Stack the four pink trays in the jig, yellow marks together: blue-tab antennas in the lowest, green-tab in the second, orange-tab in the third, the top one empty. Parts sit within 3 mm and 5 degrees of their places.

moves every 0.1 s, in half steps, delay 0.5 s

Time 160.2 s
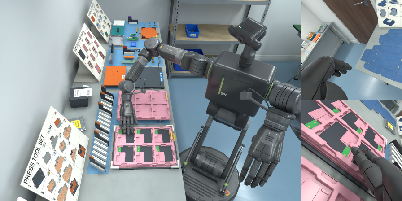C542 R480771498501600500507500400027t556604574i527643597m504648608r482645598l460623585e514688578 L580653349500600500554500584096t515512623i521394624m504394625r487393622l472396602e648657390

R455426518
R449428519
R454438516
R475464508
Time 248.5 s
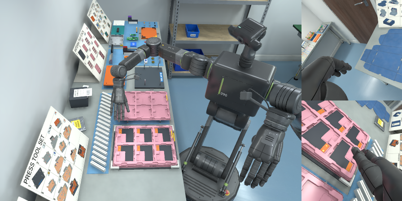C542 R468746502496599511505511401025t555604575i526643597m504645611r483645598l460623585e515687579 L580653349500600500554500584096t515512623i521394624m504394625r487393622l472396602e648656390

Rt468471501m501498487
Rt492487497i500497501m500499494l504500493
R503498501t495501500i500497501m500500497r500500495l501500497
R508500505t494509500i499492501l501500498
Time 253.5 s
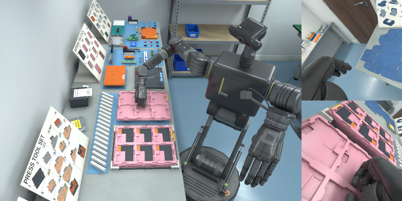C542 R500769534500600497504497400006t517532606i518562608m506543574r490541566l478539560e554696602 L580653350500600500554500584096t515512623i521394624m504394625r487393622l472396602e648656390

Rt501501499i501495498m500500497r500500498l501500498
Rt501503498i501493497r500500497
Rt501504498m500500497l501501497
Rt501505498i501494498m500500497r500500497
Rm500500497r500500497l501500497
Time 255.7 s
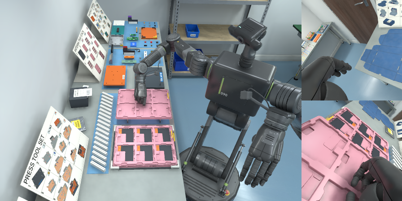C542 R500758522503600499505499400004t518533606i518560608m506545563r490542557l478542551e546691601 L580653350500600500554500584096t515512623i521394624m504394625r487393622l472396602e648656390

R505496383e417486405
R505496380
R507500386
R507508403
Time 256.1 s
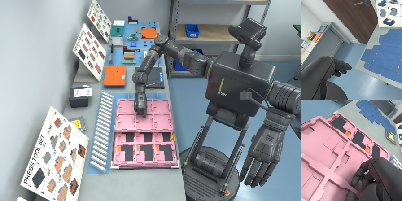C542 R501758497503600499505499400004t518533606i518560608m506545562r490543556l478542551e526689589 L580653349500600500554500584096t515512623i521394624m504394625r487393622l472396602e648656390

R504514425
R502518457498500501500
R503518482
R502510496
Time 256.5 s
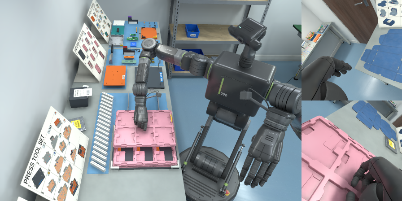C542 R502757472503600499505499400004t518533606i518560608m506545562r490543556l478542551e507685569 L580653349500600500554500584096t515512623i521394624m504394625r487393622l472396602e648656390

hold
hold
hold
R500502504
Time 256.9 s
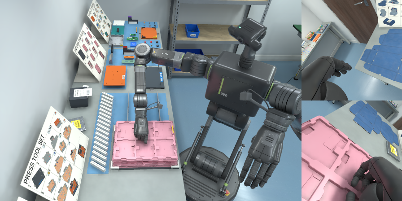C542 R503761455503600499505499400004t518533606i518560608m506545562r490543556l478542551e498684551 L579653349500600500554500584096t515512623i521394624m504394625r487393622l472396602e648656390

R501508506499498503500
R500514504
R503514501
R503514501
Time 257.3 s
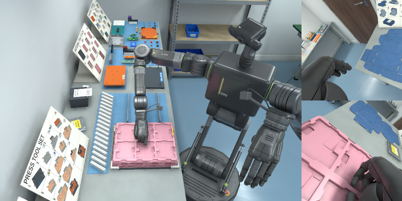C542 R503762454503600499505499400004t518533606i518560608m506545562r490543556l478542551e498684550 L580653349500600500554500584096t515512623i521394624m504394625r487393622l472396602e648656390

R503512501
R503508501
R503506501
hold
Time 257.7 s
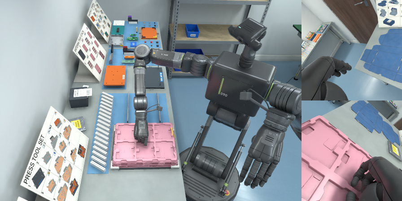C542 R502764455502600499506498400004t518533606i518560608m506545562r490543556l478542551e498685550 L580653349500600500554500584096t515512623i521394624m504394625r487393622l472396602e648656390

hold
hold
Rt500503499i500497499
Rt500500501i500499500
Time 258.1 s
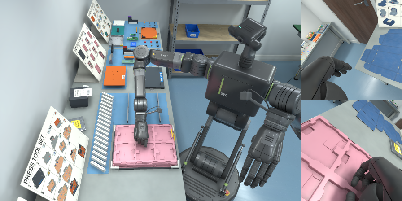C542 R502768455502600499506498400004t518533606i518560608m506545562r490543556l478542551e498685549 L579653349500600500554500584096t515512623i521394624m504394625r487393622l472396602e648656390

Rt500499500i500501500
Rt500498500i500502500
Rt500497500i500503500
Rt500496500i500504500
Rt500494502i499505500
Rt500495501i499505500
hold
R503500501t500497500i500501500
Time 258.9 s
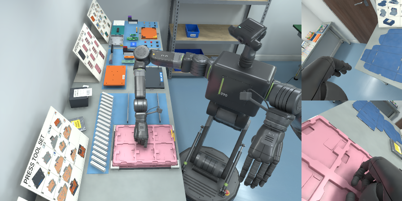C542 R502768455502600498506498400006t518532606i518561607m506545562r490543556l478542551e497685549 L579653349500600500554500584096t515512623i521394624m504394625r487393622l472396602e648656390

R503490501i501499500
R501470502t499499501i500499501m500498512r500498510l501497509
R502442503t500502500i500499500m500498511l501497508
R503418510t500505499i500497499m500499507r500499506l501498505
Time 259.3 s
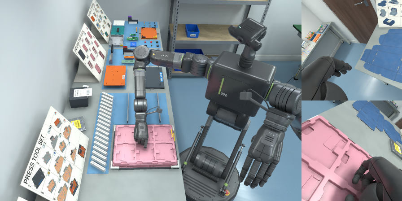C542 R502768455502600499506498400014t518527606i517567607m506545562r490543556l478542551e497685549 L579653349500600500554500584096t515512623i521394624m504394625r487393622l472396602e648656390

R502410527t500501500i499500500m500501503r500500502l500500502
R500416551r500500501
R500424570i500502501
R500426577m500500501
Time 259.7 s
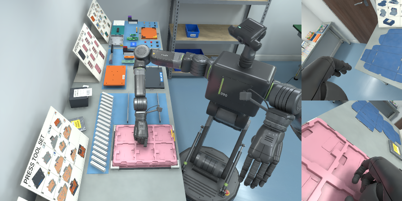C542 R502764455502600499506498400014t518526606i518566608m506543568r490541561l478540555e498685550 L579653349500600500554500584096t515512623i521394624m504394625r487393622l472396602e648656390

R499432573e549522571
R501448556e539522549
R502468534e523516526
hold
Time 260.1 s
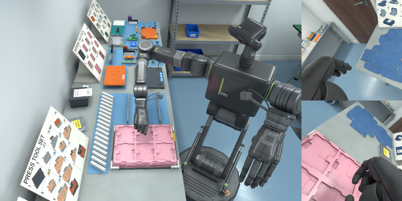C542 R502747463502600498506498400012t518528606i517566608m506544574r490540565l478539559e503684561 L580653349500600500554500584096t515512623i521394624m504394625r487393622l472396602e648656390

hold
hold
hold
hold
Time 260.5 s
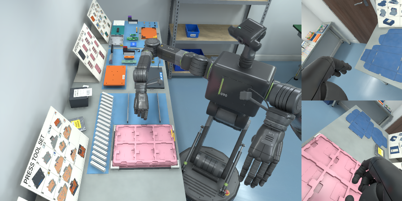C542 R502734476502600498506498400013t517527606i518567608m506544574r490540566l478539559e512688576 L580653349500600500554500584096t515512623i521394624m504394625r487393622l472396602e648656390

hold
hold
hold
hold
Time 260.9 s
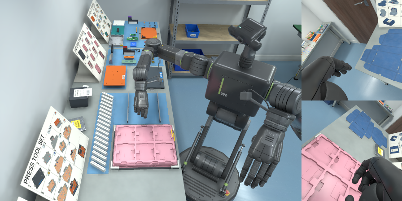C542 R502734477502600499506498400013t517527606i518567608m506544574r490540566l478539559e513688577 L580653349500600500554500584096t515512623i521394624m504394625r487393622l472396602e648656390

hold
hold
hold
hold
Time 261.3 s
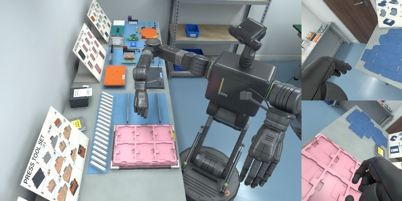C542 R502734477502600499506498400013t517527606i518567608m506544574r490540566l478539559e513688577 L580653349500600500554500584096t515512623i521394624m504394625r487393622l472396602e648656390

hold
hold
hold
hold
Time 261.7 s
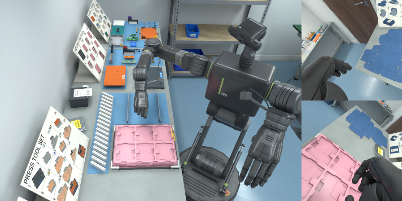C542 R502734477502600499506498400013t517527606i518567608m506544574r490540566l478539559e513688577 L580653349500600500554500584096t515512623i521394624m504394625r487393622l472396602e648656390

done
